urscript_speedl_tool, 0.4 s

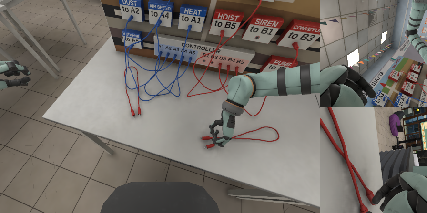R 185 484 169, -50 86 -3, 5 0 -100, 7, tips 15 25 90, 15 54 91, 6 36 62. L -307 241 236, 67 51 54, -62 79 3, 6, tips 15 -26 90, 15 -53 92, 6 -36 62. Base. Head 0 46. Camera 501, 0 85 52, 100 0 0

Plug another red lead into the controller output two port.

speedl(in_tool([0.022, 0.001, 0.036, 0.00, 0.00, 0.00]), a=5) # right
rq_move(240) # right
set_thumb([0.000, 0.007, -0.001]) # right
set_index([0.001, -0.007, 0.001]) # right
set_middle([0.000, 0.000, 0.000]) # right
speedl(in_tool([0.001, 0.000, -0.001, 0.00, 0.00, 0.00]), a=5) # left
rq_move(233) # left
set_thumb([0.000, 0.000, 0.000]) # left
set_index([0.000, 0.000, 0.000]) # left
set_middle([0.000, 0.000, 0.000]) # left
set_base([0.000, 0.000, 0.000])
set_head([0.00, 0.00])
